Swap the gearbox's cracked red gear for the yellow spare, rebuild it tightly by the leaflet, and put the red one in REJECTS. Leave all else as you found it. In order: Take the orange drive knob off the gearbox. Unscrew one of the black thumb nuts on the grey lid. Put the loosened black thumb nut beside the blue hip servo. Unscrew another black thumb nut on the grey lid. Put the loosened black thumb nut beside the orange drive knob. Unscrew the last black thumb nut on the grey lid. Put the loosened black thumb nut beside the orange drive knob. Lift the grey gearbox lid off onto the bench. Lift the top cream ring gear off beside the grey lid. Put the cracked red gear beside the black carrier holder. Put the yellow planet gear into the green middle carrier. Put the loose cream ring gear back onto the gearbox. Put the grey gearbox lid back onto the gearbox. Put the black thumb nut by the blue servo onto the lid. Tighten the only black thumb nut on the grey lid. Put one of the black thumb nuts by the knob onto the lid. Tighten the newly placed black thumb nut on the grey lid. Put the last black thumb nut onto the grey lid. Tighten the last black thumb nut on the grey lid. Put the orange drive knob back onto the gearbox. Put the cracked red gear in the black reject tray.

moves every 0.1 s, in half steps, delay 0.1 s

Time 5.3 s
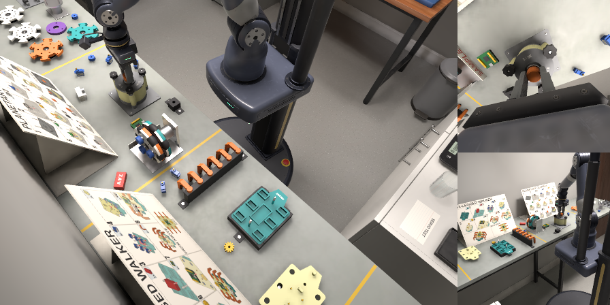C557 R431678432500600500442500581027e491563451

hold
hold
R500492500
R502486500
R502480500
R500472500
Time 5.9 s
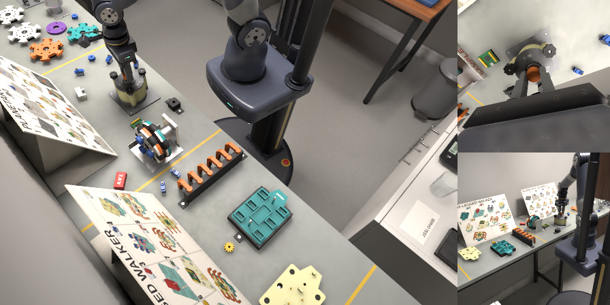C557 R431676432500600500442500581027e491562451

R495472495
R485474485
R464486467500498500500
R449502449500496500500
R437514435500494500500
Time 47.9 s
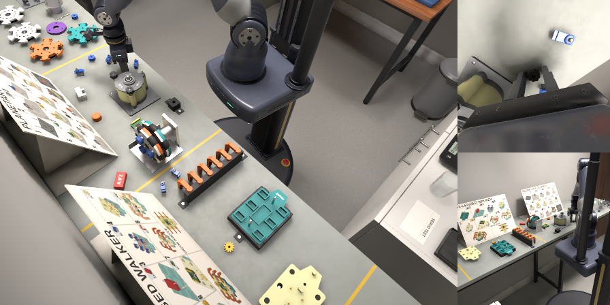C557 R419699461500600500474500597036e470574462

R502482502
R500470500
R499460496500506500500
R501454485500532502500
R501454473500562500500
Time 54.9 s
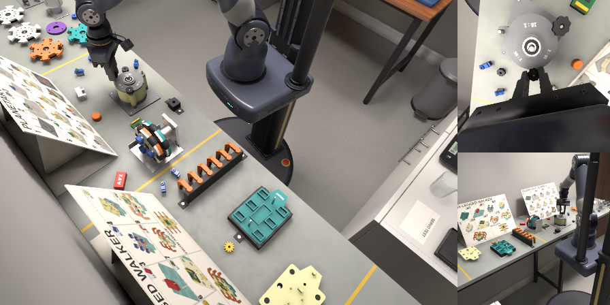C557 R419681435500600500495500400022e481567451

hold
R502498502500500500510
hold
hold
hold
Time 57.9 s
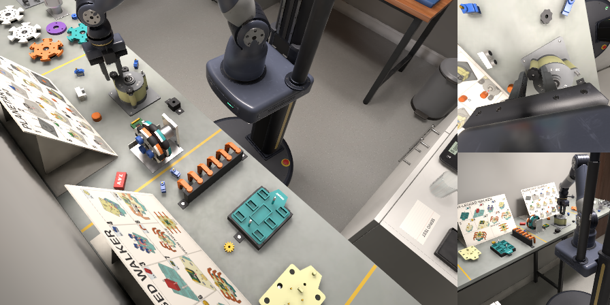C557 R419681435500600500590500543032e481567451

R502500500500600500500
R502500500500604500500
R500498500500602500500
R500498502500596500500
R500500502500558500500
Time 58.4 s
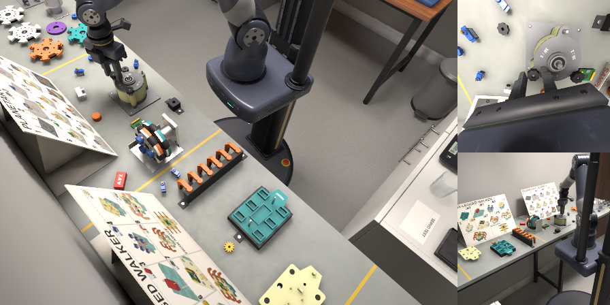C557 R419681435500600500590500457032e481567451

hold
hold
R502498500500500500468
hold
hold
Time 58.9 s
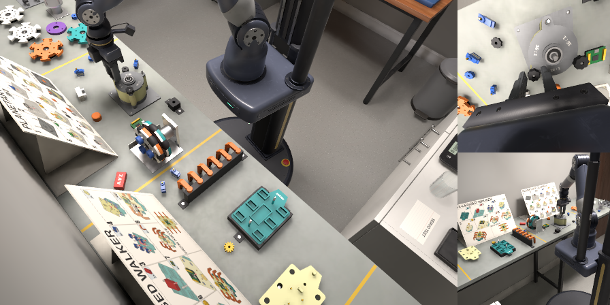C557 R419681435500600500569500428031e481567451

hold
R502500500500492500500
R502500500500456500500
R502500500500418500500
R502500500500400500500
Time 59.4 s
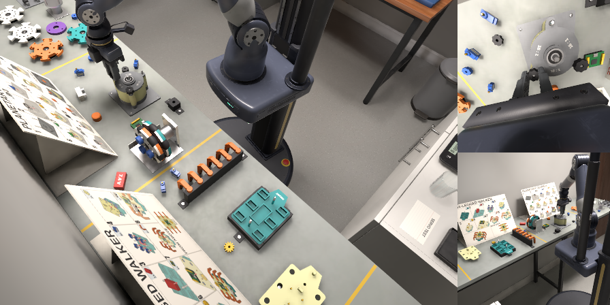C557 R419681435500600500579500439022e481567451

R502500500500398500500
R502500500500398500500
R502500500500396500500
R502500500500396500500
R502500500500396500500
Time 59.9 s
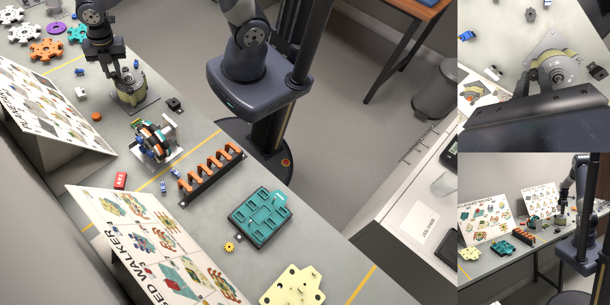C557 R419681435500600500598500521022e481567451

R502500500500398500500
R504500499500398500500
R504500499500396500500
R504500501500396500500
R504500501500396500500
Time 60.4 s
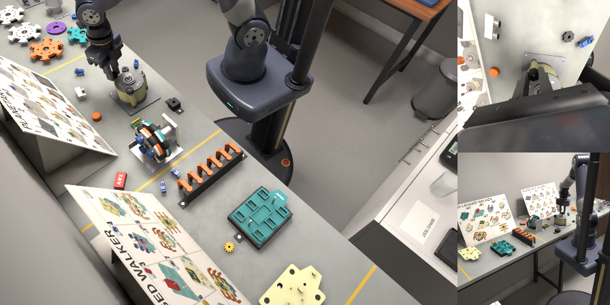C557 R419681435500600500528500596022e481567451

R504500501500396500500
R504500501500396500500
R504500501500400500500
R504500501502398500500
R502498502502396500500
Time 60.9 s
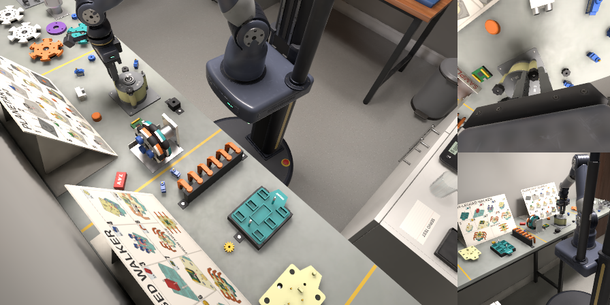C557 R419681435499600500436500577022e481567451

R502500502502396500500
R502500502502396500500
R502500502502396500500
R502500502502398500500
R502498502502398500500
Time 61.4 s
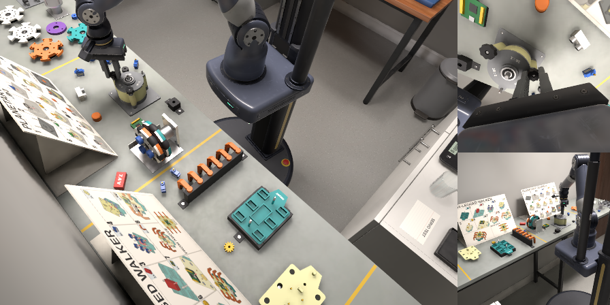C557 R419681435500600499401500489022e481567451

R502498502502396500500
R502500502502396500500
R502500502500398500500
R502500502500398500500
R500500502500406500500
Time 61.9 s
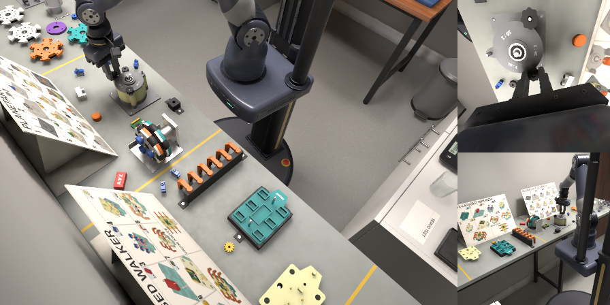C557 R419680435500600500454500411022e481567451

R500500502500442500500
R500500502500478500500
hold
hold
R502500502500500502510
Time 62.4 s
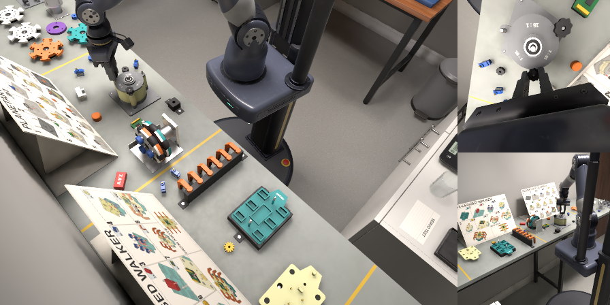C557 R419680435500600500499500400022e481567451

hold
hold
R500498500
R500498500500508500500
R500498500500544500500
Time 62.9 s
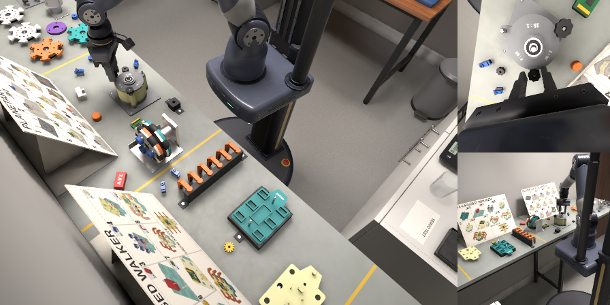C557 R419681435499600500499500400032e481567451

R500500500500582500500
R500500502500600500500
R502500502500604500500
R502498500500602500500
R500498500500602500500
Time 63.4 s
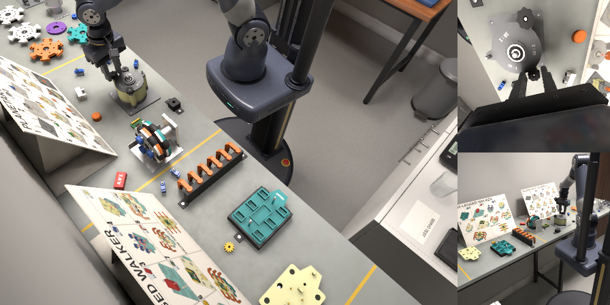C557 R419681435500600500433500426032e481567451

R500498502500602500500
R500500502500604500500
R500500500500602500500
R500500500500602500500
R502498502498602502500
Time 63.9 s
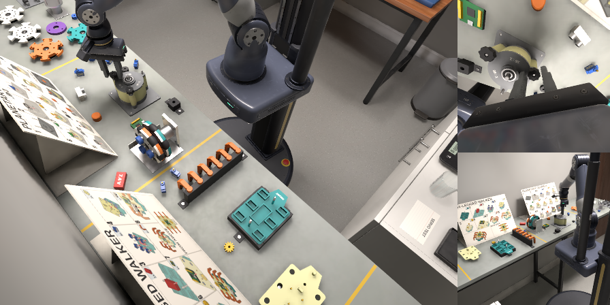C557 R419681435500600500401500515032e481567451

R502498502498600502500
R502500500500602500500
R500500500500604498500
R500500502500604500500
R500498502500604500500
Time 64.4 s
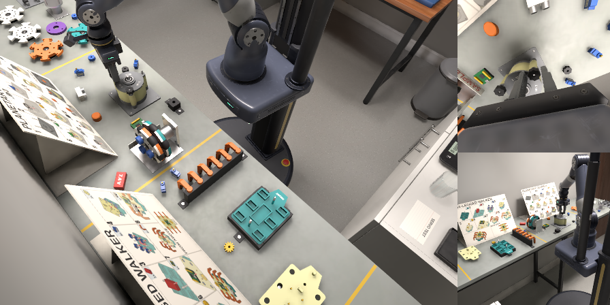C557 R419681435500600500457500590032e481567451

R502498500500602500500
R500500500500600500500
R500500500500602500500
R500498502500602502500
R502498502500604502500
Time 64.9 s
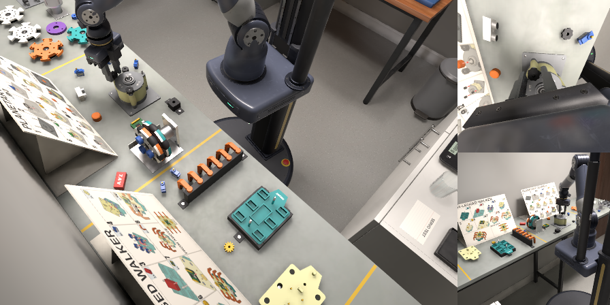C557 R419681435500600500542500591032e481567451

R502500500498602500500
R500500500498604500500
R500498502500602500500
R500498502500600500500
R500500500500602500500
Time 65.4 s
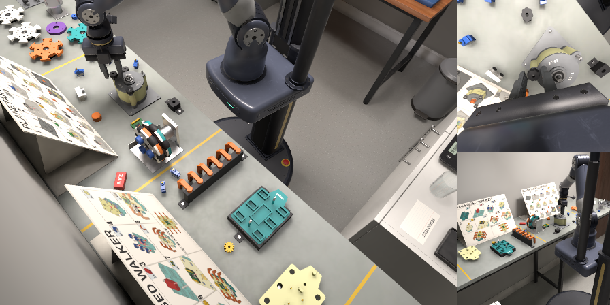C557 R419680435500600500600500505032e481567451

R502500500500604500500
R502500502500596502500
R500498502500558502500
R500498500500520500500
hold
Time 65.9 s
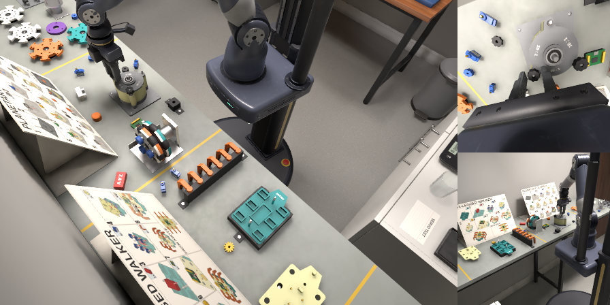C557 R419680435500600500571500429032e481567451

R502500502500498500468
hold
hold
hold
R502500500500494500500
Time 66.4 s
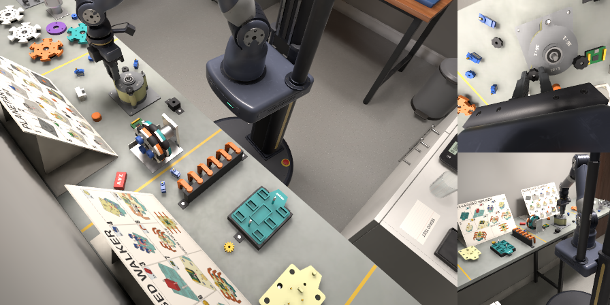C557 R419680435500600500570500428022e481567451

R502498500500456500500
R502498500500418500500
R502498500500400500500
R502498500500396500500
R502498500500396500500
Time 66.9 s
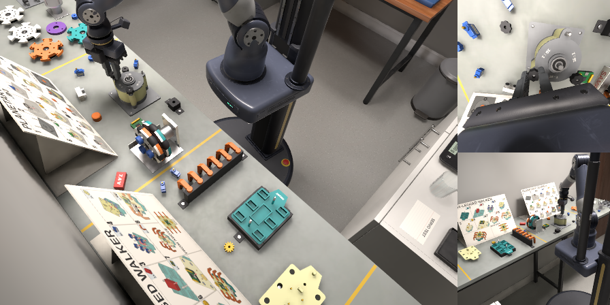C557 R419680435500600500596500472022e481567451

R502498500502396500500
R502498500502396500500
R502500500500396500500
R504498499500396500500
R504498499500398500500
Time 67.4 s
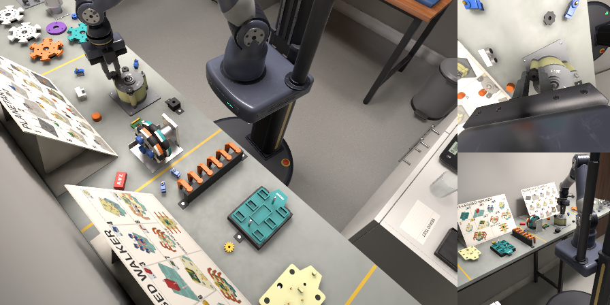C557 R419680435500600500576500565022e481567451

R504498499500398500500
R504498499502396500500
R504498501502396500500
R504498501502396500500
R504498501502396500500
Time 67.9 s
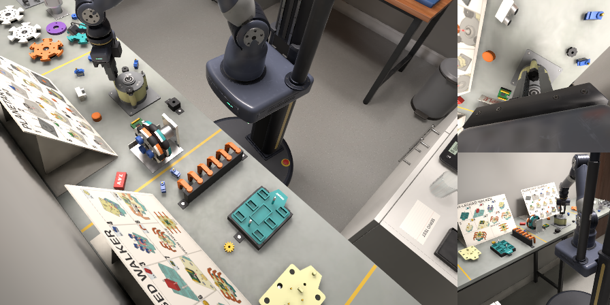C557 R419680435500600500490500599022e481567451

R504498501502396500500
R504498501502398500500
R504498501502398500500
R502498502502394500500
R503498504502396500500
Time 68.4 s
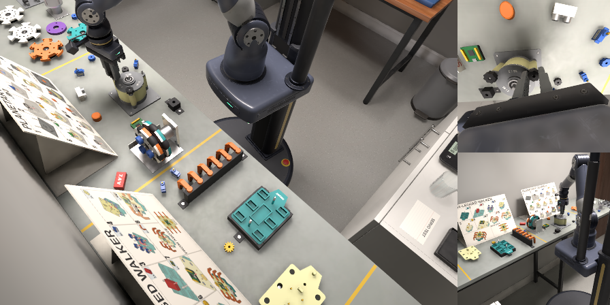C557 R419680435500600499417500555022e481567451

R503498504502396502500
R503498504502398502500
R502498502500398500500
R502498502500398500500
R500498502500396502500
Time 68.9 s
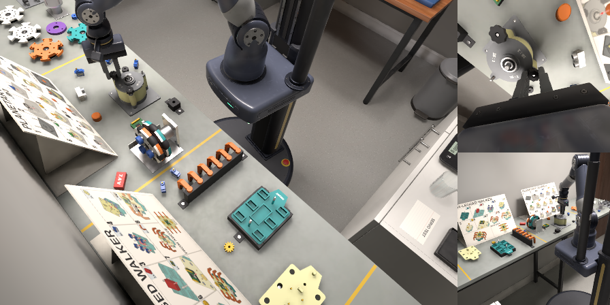C557 R419680435500600500412500452022e481567451

R500498502500398500500
R500498502500398500500
R500498502500404502500
R500498502500440500500
hold
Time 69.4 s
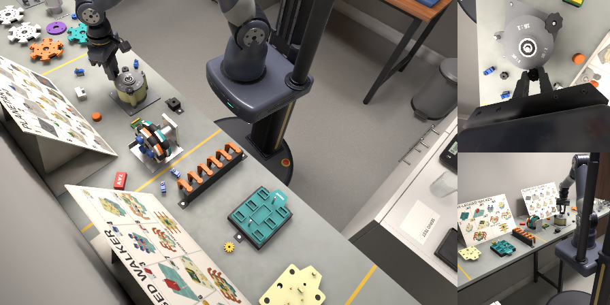C557 R419680435500600500490500401022e481567451

hold
hold
R500500502500500502510
hold
R500498500500500500500
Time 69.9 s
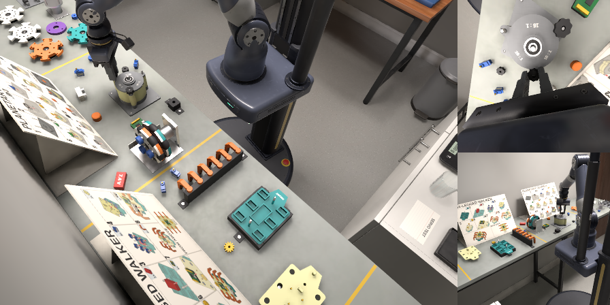C557 R419680435500600500499500400026e481567451

hold
R502500500500524500500
R502500502500566500500
R500500502500592500500
R500500502500602500500
